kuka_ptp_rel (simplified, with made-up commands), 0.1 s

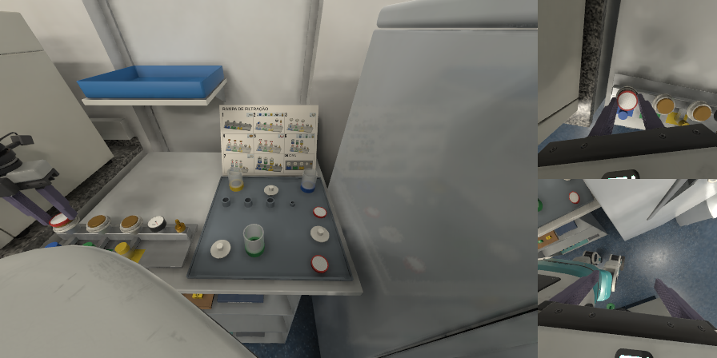R joints -9 113 71 140 153 -103 75, 161 -243 1179, 0 0 -100, 0 -100 0, 128. L joints 95 125 -89 86 87 -95 12, 105 711 970, 0 0 -100, 78 -63 0, 46. Torso joints 395. Base. Head 31 40. Camera 142 44 1374, 65 40 -64, 52 -85 0

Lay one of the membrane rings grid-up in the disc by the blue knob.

L: PTP_REL {A1 0.09, A2 -0.07, A3 -0.47, A4 0.01, A5 -0.02, A6 0.39, A7 0.10}
L: GRIP(35.9)
